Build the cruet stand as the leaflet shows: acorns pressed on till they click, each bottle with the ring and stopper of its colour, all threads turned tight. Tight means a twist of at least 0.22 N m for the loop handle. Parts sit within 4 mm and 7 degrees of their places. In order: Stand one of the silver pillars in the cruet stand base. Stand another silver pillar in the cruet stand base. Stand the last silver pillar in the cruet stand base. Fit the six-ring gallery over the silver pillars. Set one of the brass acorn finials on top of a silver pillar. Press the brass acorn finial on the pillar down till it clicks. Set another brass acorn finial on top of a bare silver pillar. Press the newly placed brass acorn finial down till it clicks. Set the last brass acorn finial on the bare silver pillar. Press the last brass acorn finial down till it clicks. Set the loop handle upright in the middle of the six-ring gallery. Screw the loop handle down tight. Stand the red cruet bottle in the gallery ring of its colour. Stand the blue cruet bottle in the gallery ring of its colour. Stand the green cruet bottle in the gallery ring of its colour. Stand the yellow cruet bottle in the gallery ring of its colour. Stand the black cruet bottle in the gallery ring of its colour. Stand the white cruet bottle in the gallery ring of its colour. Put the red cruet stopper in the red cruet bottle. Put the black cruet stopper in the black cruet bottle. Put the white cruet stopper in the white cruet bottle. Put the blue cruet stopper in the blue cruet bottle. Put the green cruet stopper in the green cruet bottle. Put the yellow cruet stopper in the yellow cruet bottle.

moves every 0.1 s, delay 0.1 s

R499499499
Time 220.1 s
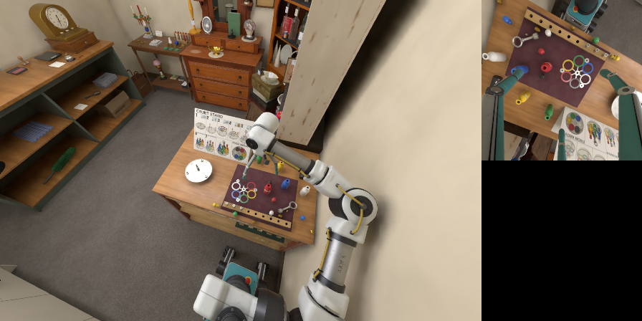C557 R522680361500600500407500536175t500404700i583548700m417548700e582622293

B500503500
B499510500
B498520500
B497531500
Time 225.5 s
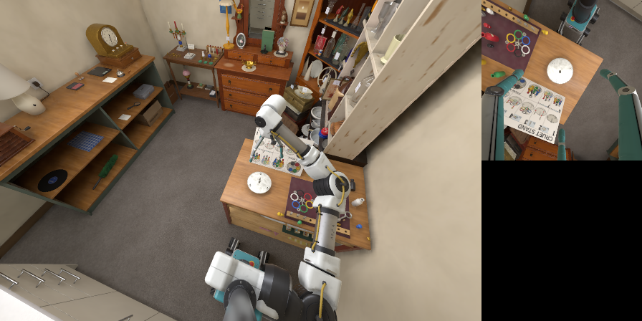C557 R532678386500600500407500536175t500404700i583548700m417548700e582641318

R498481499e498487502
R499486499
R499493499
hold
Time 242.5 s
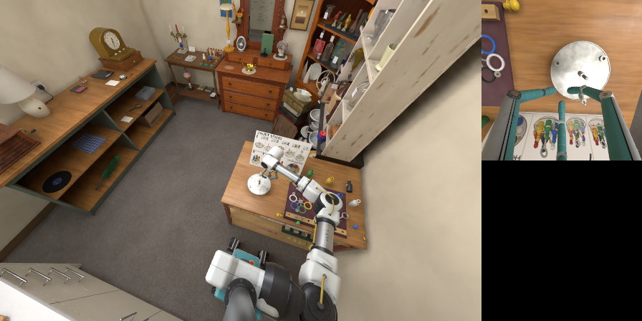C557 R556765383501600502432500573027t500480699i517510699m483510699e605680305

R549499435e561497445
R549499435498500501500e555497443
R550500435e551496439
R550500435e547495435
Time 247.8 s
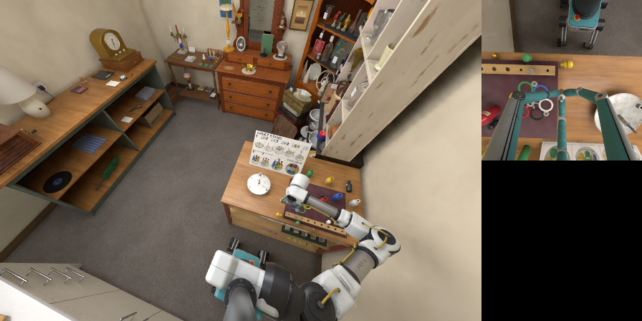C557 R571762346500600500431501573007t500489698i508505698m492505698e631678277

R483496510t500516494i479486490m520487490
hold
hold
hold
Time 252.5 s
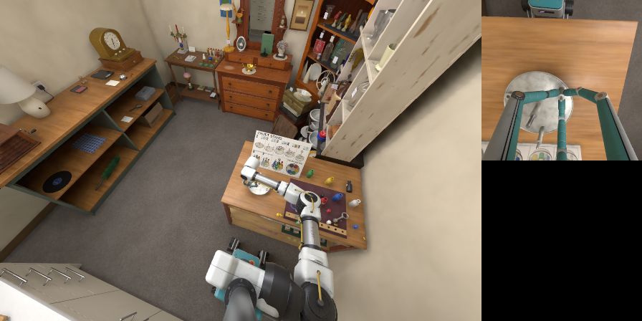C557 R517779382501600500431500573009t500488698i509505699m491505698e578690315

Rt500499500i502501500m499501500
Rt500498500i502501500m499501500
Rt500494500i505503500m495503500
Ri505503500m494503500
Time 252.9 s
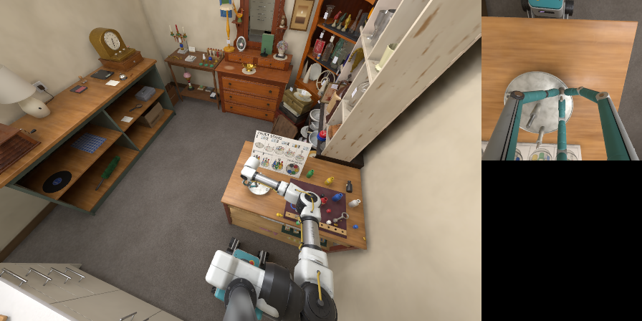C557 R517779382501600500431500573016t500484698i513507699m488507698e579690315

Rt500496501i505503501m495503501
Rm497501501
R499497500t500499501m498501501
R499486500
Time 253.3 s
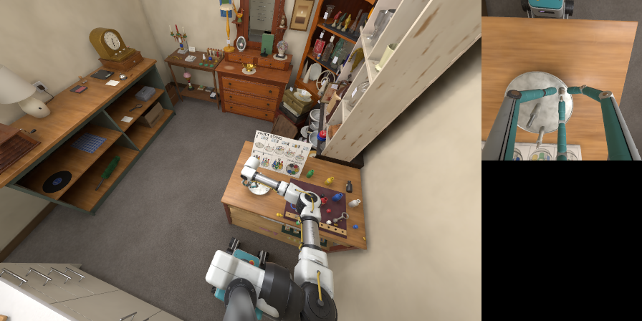C557 R517779382501600500431500573027t500480699i517510700m483510699e578690315

R500474499
R507463493e517480501
R517461485
R536469473500499500500
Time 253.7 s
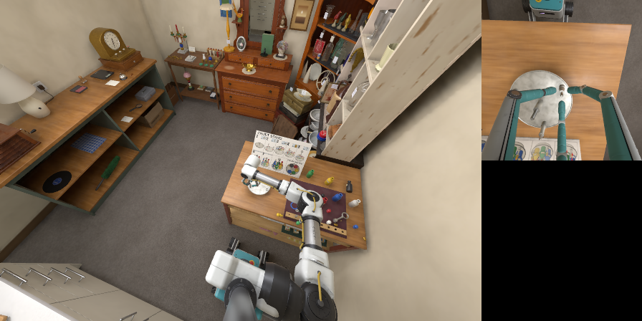C557 R518771381501600500431500573027t500480700i517510700m483510700e584685315

R551481462
R563492454499498500500
R567497451499498500500e567496456
R568499449499498500500e565494451
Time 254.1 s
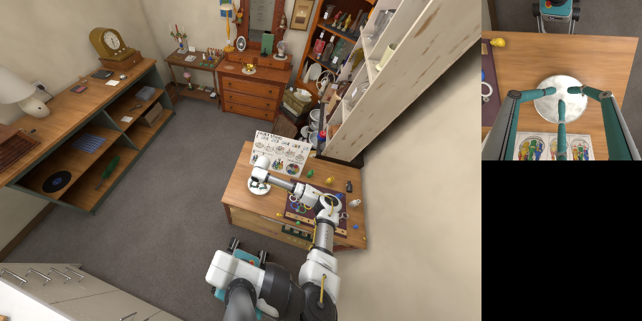C557 R538765367500600501430500571027t500480700i517510700m483510700e605683304

R567499450499498500500e562491446
R567499450499498500500
R567500450499498500500
R567502450499498500500
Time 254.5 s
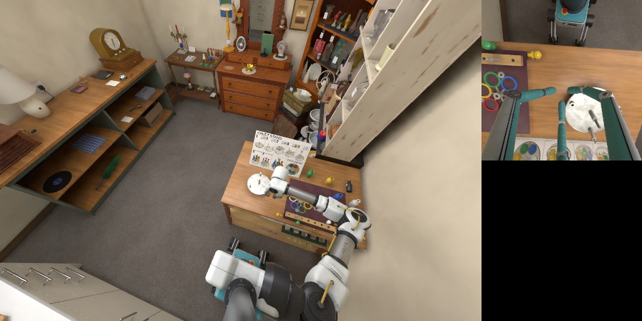C557 R557765353500600501428500570027t500480700i517510700m483510700e624680286

R567503450499498500500
R566506451499498500500
R563510453500498500500e531490431
R553516460500498499500
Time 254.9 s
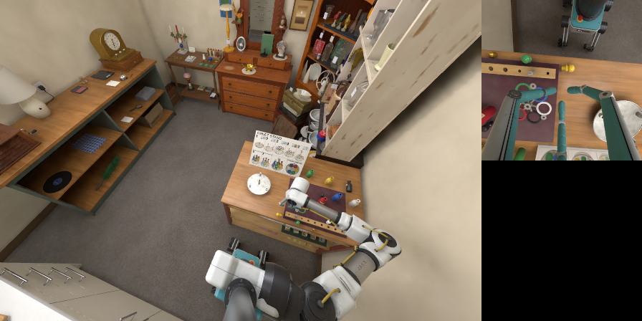C557 R583767335499600500427499568027t500480700i517510700m483510700e637678263

R540520470
R523522482
R510520492
hold
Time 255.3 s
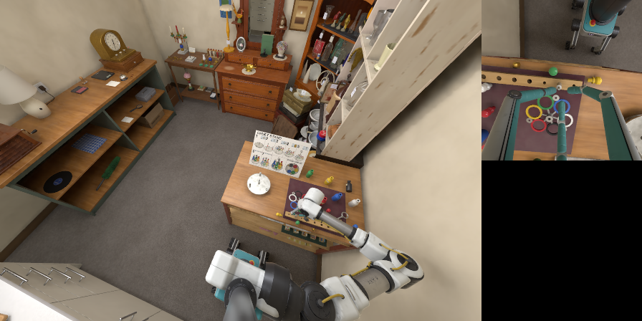C556 R593773328500600501426500567027t500480700i517510700m483510700e640678253

R499505500
R498501499
hold
hold
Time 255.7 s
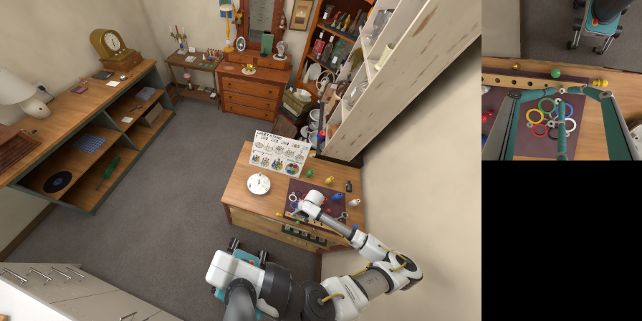C556 R593776327500600500426500567027t500480700i517510700m483510700e640679253

hold
R499508499
R499517499499499500500
R498523499
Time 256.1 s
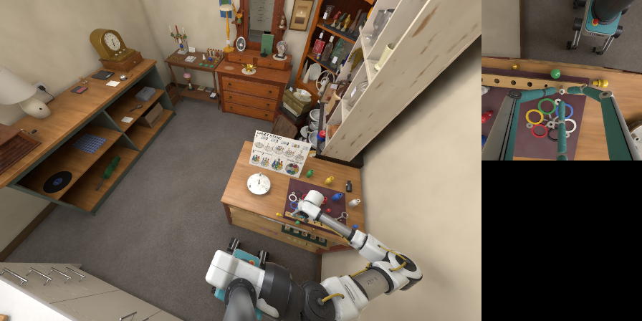C556 R593778327500600500426500567027t500480700i517510700m483510700e640680253

R498521501
R498514500
hold
hold
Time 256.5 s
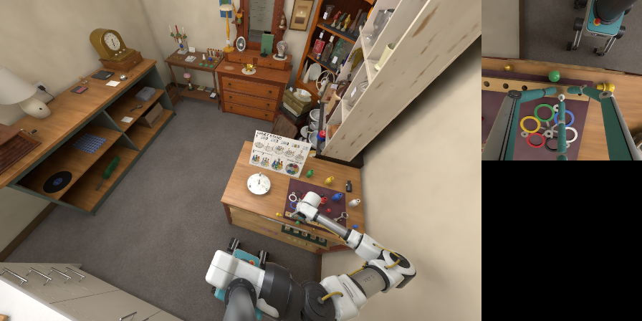C556 R593784327500600499425501566027t500480700i517510700m483510700e639683254

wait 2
Rt500506500i495497500m505497500
Rt500511500i490494500m510494500
Rt500505498i494496498m506496498
Rt500501500i499499500m501499500
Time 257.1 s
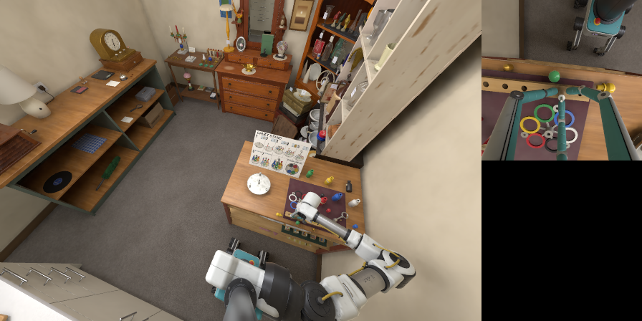C556 R593784327500600499425501566012t500488700i511506700m489506700e639683254

Rt500503499i496498499m504498499
Rt500512497i487493495m513493495
Rt500517494i479488491m521488491
Rt500516494i480488491m521488491
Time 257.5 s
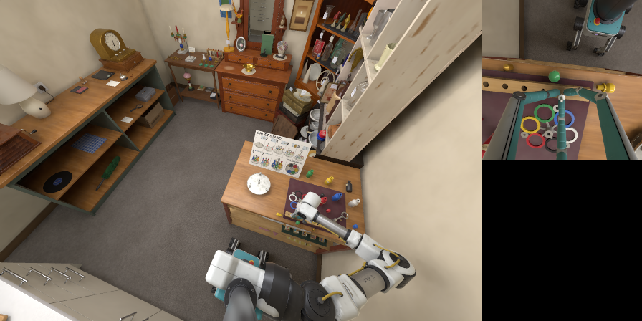C556 R593784327500600499425501566008t500490699i509505699m490506699e639683254

R499493500i480488491m521488491
R498483500
R492476507t500516494i479488490m521487490
R480475519e496493520
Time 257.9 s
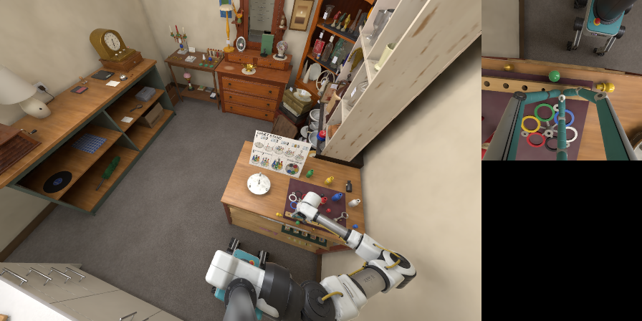C556 R593780328500600500425500567007t500490698i509505699m491505699e639681254

R466479534500500501500t500517494i478487490m522487490e489496538
R455483547
R448485554500500500500t500517493i477487489m523487489
R445487557m523486489
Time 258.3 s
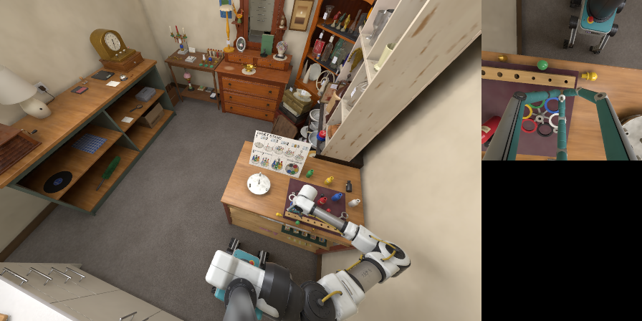C556 R582775339499600500425500566007t500491698i508505699m491505699e633681270

R444488558
R444490558501500500500
R444491557e455502556
R445492555e452500553
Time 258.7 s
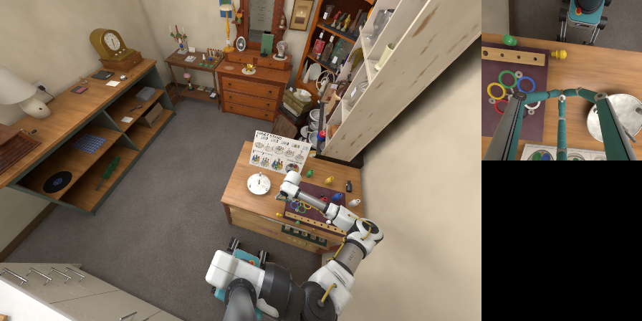C557 R562771360500600500425500566007t500491698i508505699m491505699e619683290

R452496549
R461501539
R474507526
R486511513
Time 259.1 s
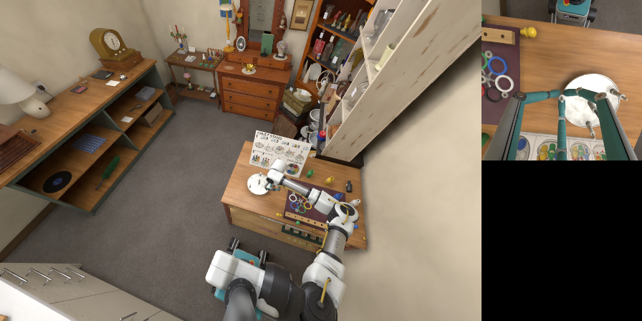C557 R550771373500600500425500566007t500491698i508505699m491505699e606684303

R495511504
hold
hold
R499499500501500500500
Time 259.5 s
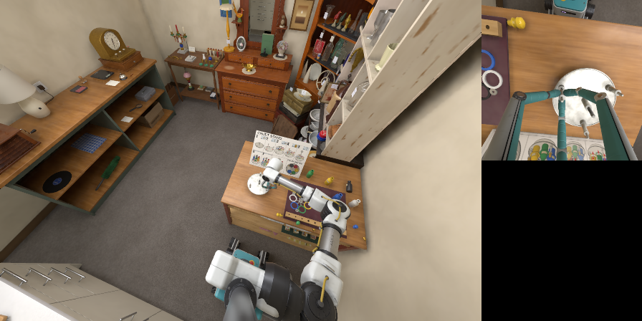C557 R548774376500600500425500566007t500491698i508505699m491505699e604686304

hold
hold
R499499499
hold
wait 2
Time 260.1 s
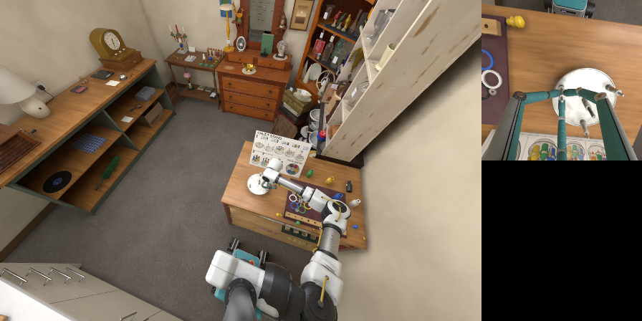C557 R548774376499600501425499566007t500491698i508505699m491505699e604686304

R499501499
R500503498501500501500
R500506498
R500507498
R499506499
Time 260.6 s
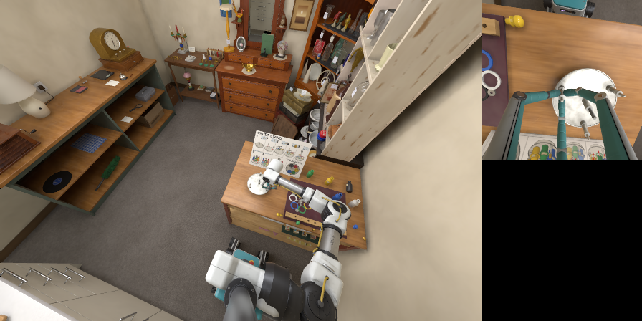C557 R548776375499600502425498566007t500491698i508505699m491505699e605687303

Ri477486489m524487489
hold
hold
hold
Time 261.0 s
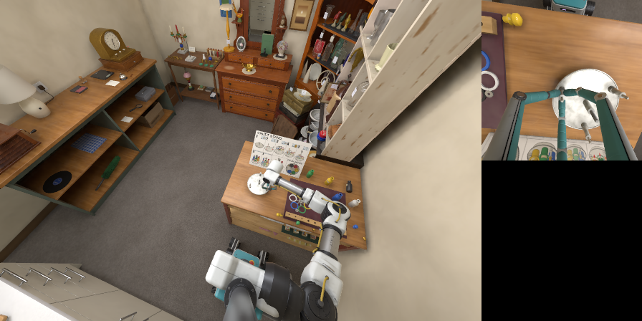C557 R548777375498600502425498566007t500491698i508505699m491506699e604687303

R498502499
R498505499
R499505499
hold
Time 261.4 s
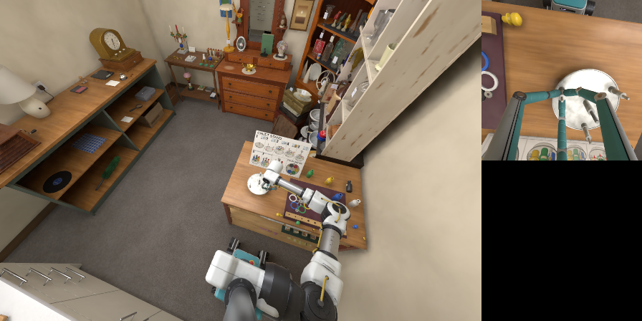C557 R548778375498600502425498566007t500491698i508505699m491506699e604688303

R499500500
hold
hold
Rt500512496i482489492m518489492
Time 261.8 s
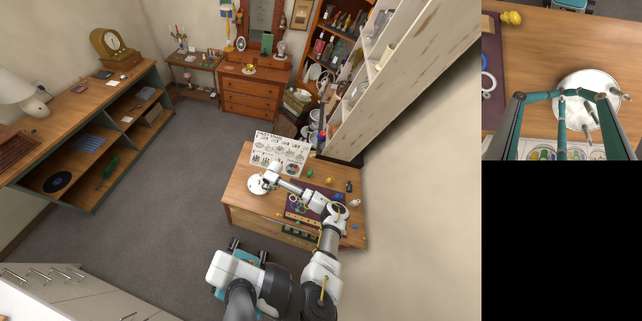C557 R548779376498600502425498566007t500491698i508505699m491506699e604688303

Rt500504499i494496498m506496498
Rt500499500i501500500m499500500
Rt500499500i501501500m499501500
Rt500499500i501501500m499501500
Rt500498500i502501500m499501500
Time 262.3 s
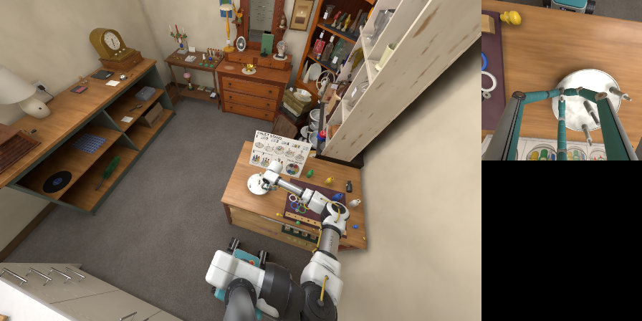C557 R548779376498600502425498566011t500489699i510506699m489507699e604688303

Rt500494500i505503500m495503500
Rt500488500i510506500m490505500
Ri509505500
hold
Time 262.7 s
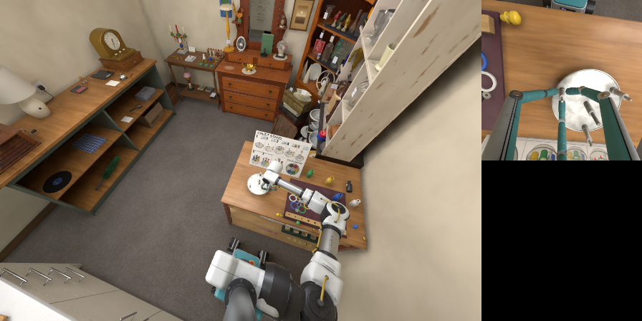C557 R548779376498600502425498566033t500477699i519512699m480511699e604688303

Rt500498501m498501500
hold
R499497499
R499486499
R501473498
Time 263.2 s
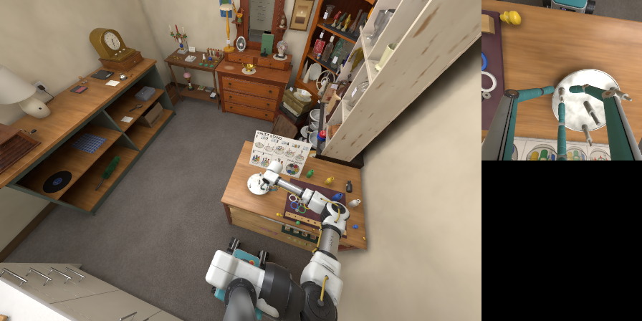C557 R548778375498600502425498566037t500475700i521513699m478512699e604688303

R510465495500502499500e515481495
R524466490500504499500e523479489
R545476483499507499500
R563487476499509500500
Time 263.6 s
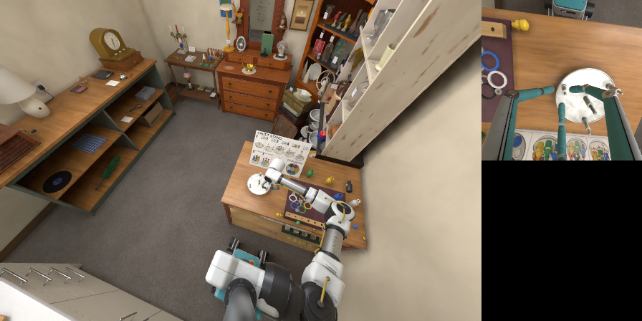C557 R555768373499600502428498569037t500475700i521513699m478512699e611682299

R575496472499511500500
R580499470499512500500
R580502470499512500500e539494451
R579505470499512499500e534493453
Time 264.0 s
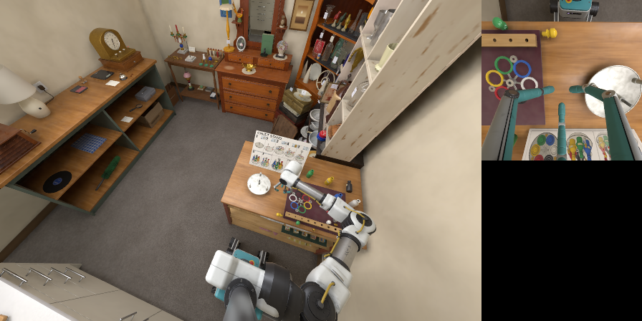C557 R581767364499600501437499578037t500475700i521513699m478512699e626680284

R573512472499511499500e527496458
R565520475499510499500e520501464
R548529481499508499500
R532534487499506499500
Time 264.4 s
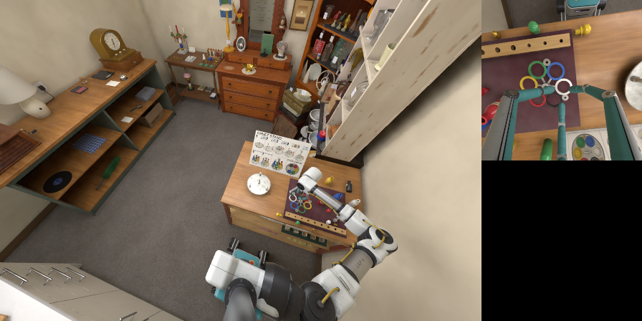C557 R601772357500600500446500584037t500475700i521513699m478512699e633680271

R516531493
R506524497500502500500
R500513499
hold
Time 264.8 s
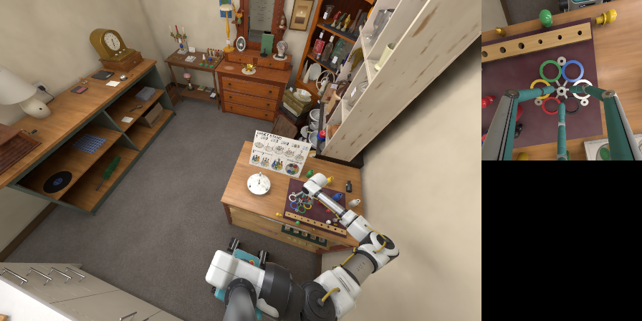C557 R607782354500600499450500587037t500475700i521513699m478512699e632683270

hold
R499499500
hold
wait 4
R499506500
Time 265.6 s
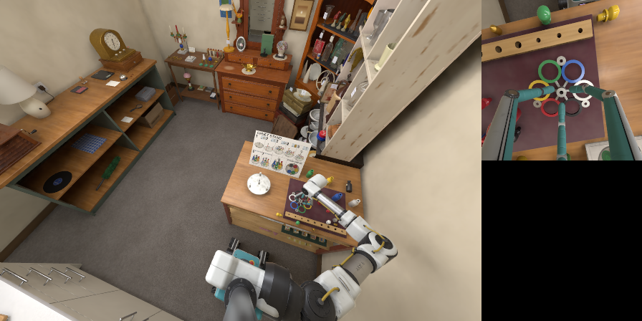C557 R607783354500600500450500587037t500475700i521513699m478512699e632684270

R499514500500500499500
R499519500
R500517501
R499511500
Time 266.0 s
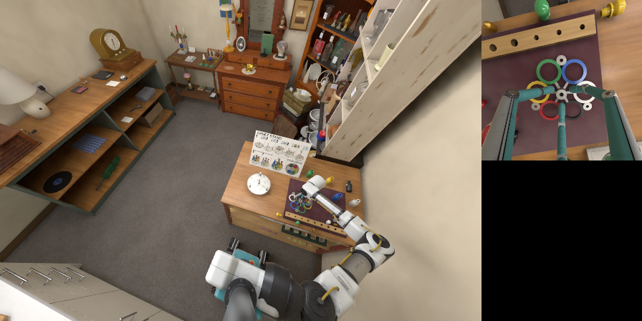C557 R608788355500600499450501587037t500475700i521513699m478512699e631686271

R499505500
hold
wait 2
Rt500506500i496498500m504498500
hold
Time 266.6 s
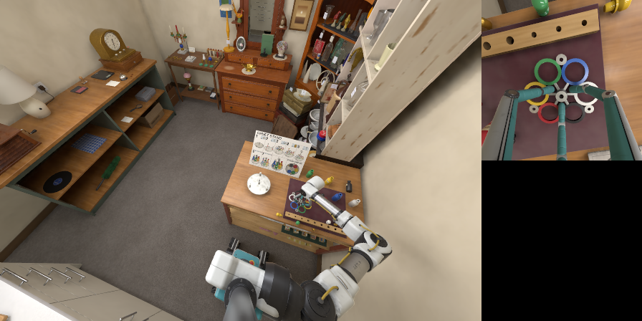C557 R608790355500600500450501587034t500477700i520512699m479512699e631687271

Rt500506500i496498500m504498500
Rt500506500i497498500m504498500
Rt500506500i497498500m504498500
Rt500500499i497498500m504498500
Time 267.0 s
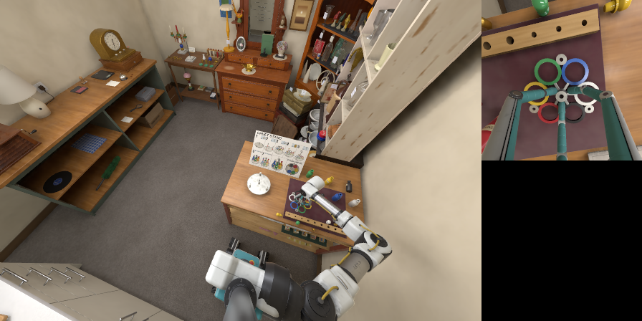C557 R608790355500600500450501587023t500484700i516510699m484509699e631687271

Ri496498500m500499500
Rt500507498i495496498m506496498
Rt500519494i482489492m519489492
R499499499t500522492i476486489m525486489
R498491499501498500500t500520493
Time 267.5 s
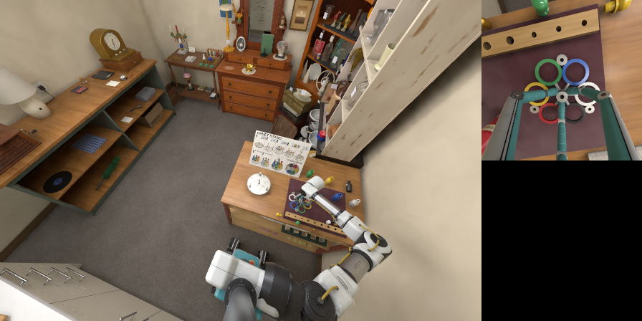C557 R608790355500600500450501587018t500487699i514509699m486509699e631687271

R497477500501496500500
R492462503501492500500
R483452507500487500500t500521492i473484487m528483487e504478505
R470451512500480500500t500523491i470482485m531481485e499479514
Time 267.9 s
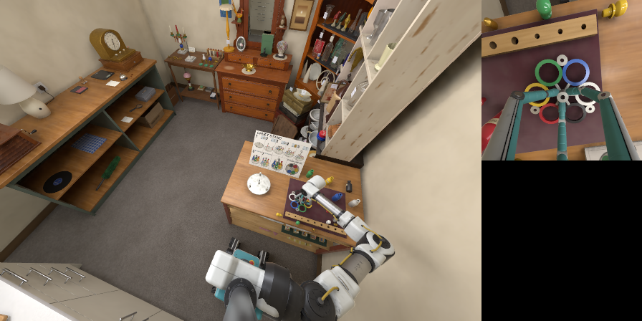C557 R606781356500600501444500583018t500487698i514509699m486509699e632683271

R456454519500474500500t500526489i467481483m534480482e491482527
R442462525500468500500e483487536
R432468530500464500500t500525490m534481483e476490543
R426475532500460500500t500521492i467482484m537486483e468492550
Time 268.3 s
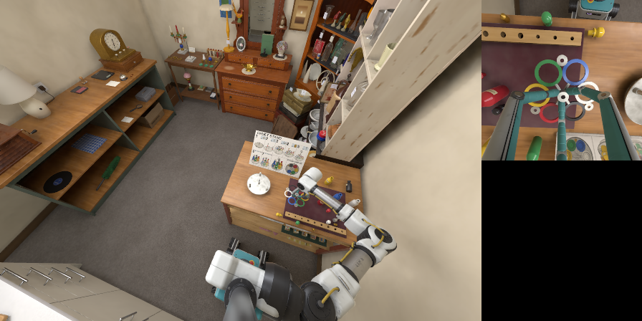C557 R589768363500600501420499559000t500501693i506502696m493499695e628678281

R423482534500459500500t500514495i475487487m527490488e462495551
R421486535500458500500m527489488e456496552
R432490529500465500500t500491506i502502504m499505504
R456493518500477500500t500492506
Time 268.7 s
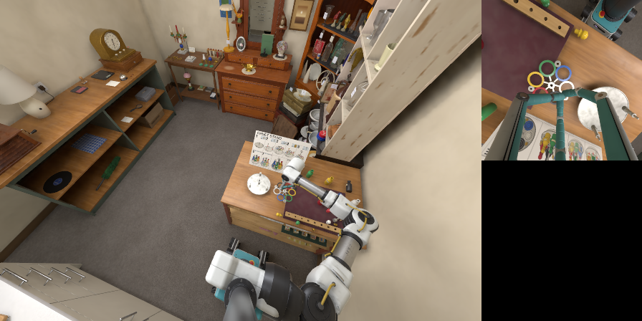C557 R567763373500600500402500522000t500502694i507503696m493500696e614676298

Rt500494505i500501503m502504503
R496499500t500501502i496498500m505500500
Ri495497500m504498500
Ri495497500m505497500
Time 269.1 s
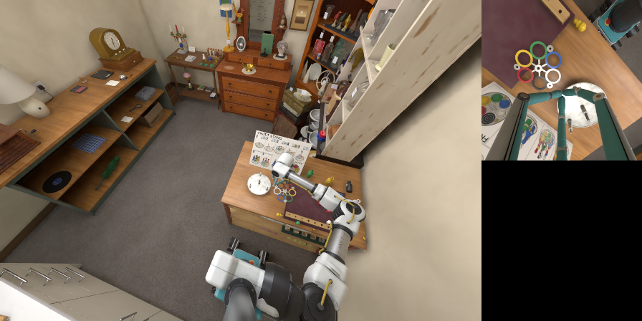C557 R561762376500600500400500507001t500495700i507504700m493504700e612676300

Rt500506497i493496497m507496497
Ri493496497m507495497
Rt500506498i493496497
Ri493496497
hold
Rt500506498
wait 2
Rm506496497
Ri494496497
